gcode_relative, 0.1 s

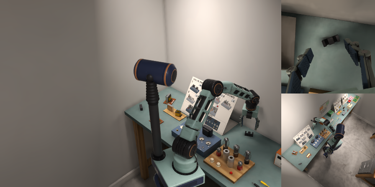R 611 182 97, 13 12 -98, 67 -75 0, 81. Base. Camera -463 -996 1420, 23 80 -55, 94 -34 -10

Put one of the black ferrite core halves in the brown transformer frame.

G91 G1 X1.0 Y-0.4 Z-8.9 A-0.4 B0.2 C1.1 S81.5
